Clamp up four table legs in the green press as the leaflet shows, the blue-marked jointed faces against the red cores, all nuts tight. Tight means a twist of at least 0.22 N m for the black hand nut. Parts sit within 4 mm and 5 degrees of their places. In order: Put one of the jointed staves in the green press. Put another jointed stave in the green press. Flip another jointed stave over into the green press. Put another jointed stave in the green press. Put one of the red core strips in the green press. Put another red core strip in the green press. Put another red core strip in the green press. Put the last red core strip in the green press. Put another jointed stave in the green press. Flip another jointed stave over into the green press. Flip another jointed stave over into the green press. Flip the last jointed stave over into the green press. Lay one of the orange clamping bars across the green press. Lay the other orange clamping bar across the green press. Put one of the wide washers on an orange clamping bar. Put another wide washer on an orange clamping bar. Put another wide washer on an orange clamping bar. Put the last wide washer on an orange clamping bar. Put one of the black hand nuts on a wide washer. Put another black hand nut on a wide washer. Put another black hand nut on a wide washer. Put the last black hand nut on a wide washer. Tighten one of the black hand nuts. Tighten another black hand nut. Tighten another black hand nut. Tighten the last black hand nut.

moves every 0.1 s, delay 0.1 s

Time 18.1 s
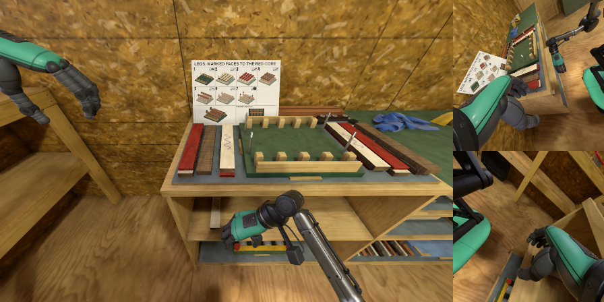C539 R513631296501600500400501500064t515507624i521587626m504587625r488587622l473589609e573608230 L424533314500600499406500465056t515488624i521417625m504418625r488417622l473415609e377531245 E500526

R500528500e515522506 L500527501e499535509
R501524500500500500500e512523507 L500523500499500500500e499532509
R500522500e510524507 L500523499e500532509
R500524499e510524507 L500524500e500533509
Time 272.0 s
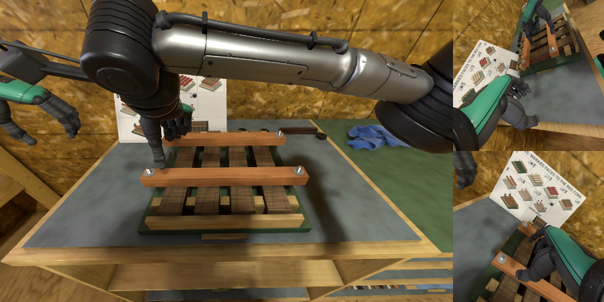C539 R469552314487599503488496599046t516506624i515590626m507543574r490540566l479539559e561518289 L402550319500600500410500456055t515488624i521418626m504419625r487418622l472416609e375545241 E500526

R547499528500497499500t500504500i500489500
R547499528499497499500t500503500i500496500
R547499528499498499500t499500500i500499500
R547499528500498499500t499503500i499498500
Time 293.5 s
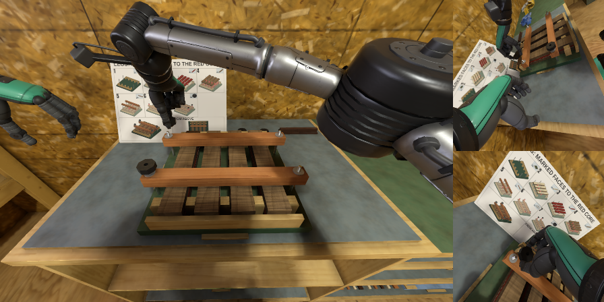C539 R459552346500600502482498598018t516524624i516569625m507544563r490543556l478541551e541518288 L402550319500600500410500456055t515488624i521418626m504419625r487418622l472416609e375545241 E500526

R496503496
R497503496500499501500
R497503496
R498503497
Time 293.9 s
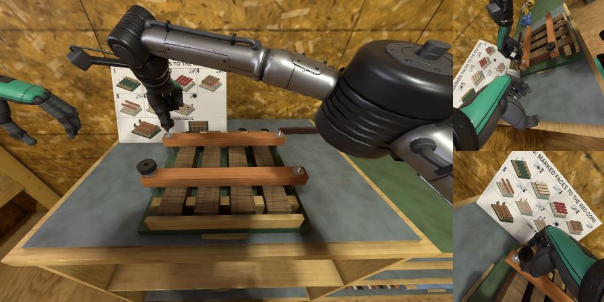C539 R457553345500600502481498598018t516524624i516569625m507544563r490543556l478541551e541519288 L402550319500600500410500456055t515488624i521418626m504419625r487418622l472416609e375545241 E500526

R498503497
R498504498
R499505499
R500505500
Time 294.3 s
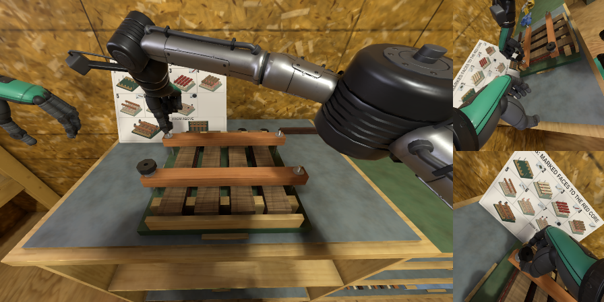C539 R457555344499600502481498598018t516524624i516569625m507544563r490543556l478541551e541519288 L402550319500600500410500456055t515488624i521418626m504419625r487418622l472416609e375545241 E500526

R500504500
R500504500
R500505500
R500504500
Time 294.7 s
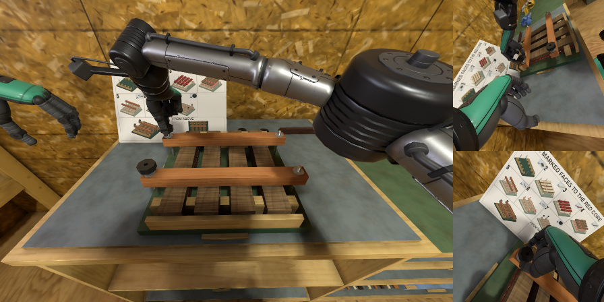C539 R456557344499600502481498598018t516524624i516569625m507544563r490543556l478541551e541520288 L402550319500600500410500456055t515488624i521418626m504419625r487418622l472416609e375545241 E500526

R500502500
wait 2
R500501500t501507499i500493499
Rt500501500i500500501
Rt500499500i500501500
Rt500498500i500501500
Rt500498500i500502499
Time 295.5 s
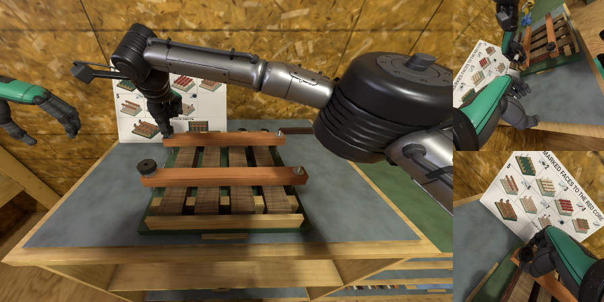C539 R456558344499600502481498598020t515522625i515570626m507544563r490543556l478541551e541521288 L402550319500600500410500456055t515488624i521418626m504419625r487418622l472416609e375545241 E500526

Rt500498500i500503500
Rt500495500i500506500m500499504r500498504l500500502
Rt500496500m500500506r500499503l500499503
Rt500498500m500500506r500498507l501498506
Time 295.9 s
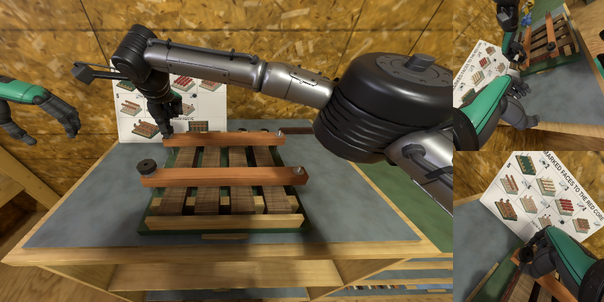C539 R456558344499600502481498598026t515518624i515575626m507544565r490542558l478541552e541521288 L402550319500600500410500456055t515488624i521418626m504419625r487418622l472416609e375545241 E500526

Rm500500506r500500504
R500495500m500500505r500500504l500500503
R501488500r500500502l500500502
R508484501500499500500r500500502l500500502
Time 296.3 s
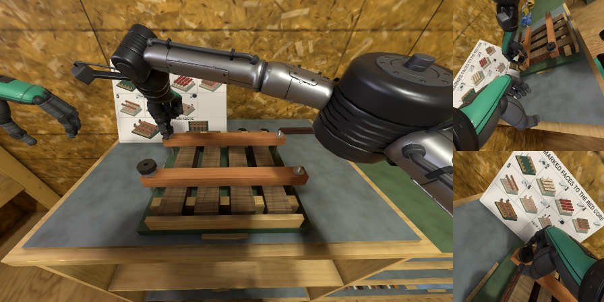C539 R456558344499600502481498598028t515517624i515576626m507544572r490541563l479540557e541521288 L402550319500600500410500456055t515488624i521418626m504419625r487418622l472416609e375545241 E500526

R521484503500497500500
R536489506500495500500r500499501
R547494508500494500500m500500501r500499501e548500503
R553498509499493500500e551502501
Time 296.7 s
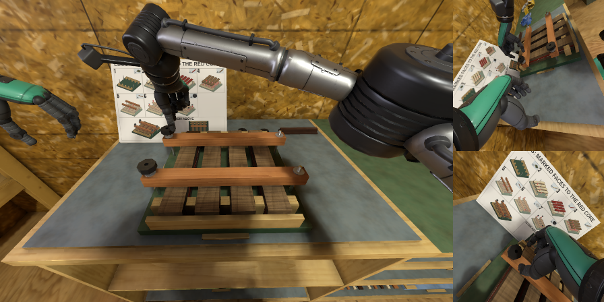C539 R464552346499600502477498597028t515517624i515576626m507544574r490541565l479540559e549519289 L402550319500600500410500456055t515488624i521418626m504419625r487418622l472416609e376545241 E500526

R554498509499493500500e552504497
R554499509499493500500e548506495
R553498509500493500500
R554500509499492500500
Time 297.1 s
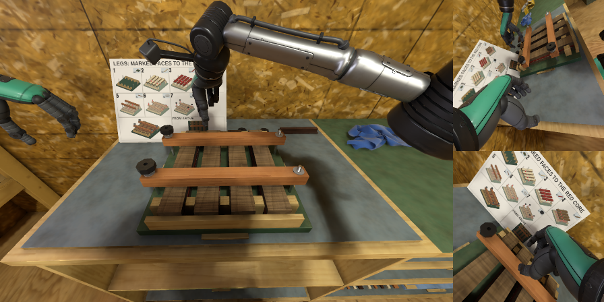C539 R486551349499600502468498595028t515517624i515576626m507544574r490540566l479540559e570520288 L402549319500600500410500456055t515488624i521418626m504419625r487418622l472416609e375545241 E500526

R554499509499492500500
R553499511499492500500
R552501513500492500500e532508486
R549504518500491500500e525508488
